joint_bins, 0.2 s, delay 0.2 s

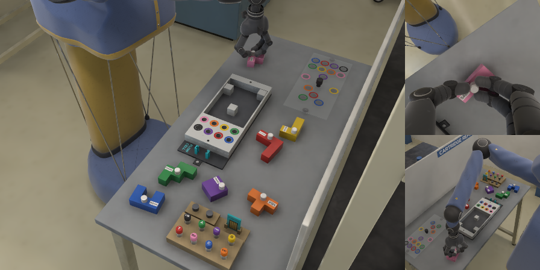R joints 104 -11 -106 111 -66 5 147, 461 286 883, 1 3 -100, 43 90 3, 7, tips 0 -16 159, 15 13 161, -15 13 161. Torso joints 672. Base. Camera 1201 -902 1916, -43 52 -74, 76 65 1

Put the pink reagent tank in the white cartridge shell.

129 128 128 128 128 129 128 0 128 129 127 128 126 127 128 127 127 129 128 128 128
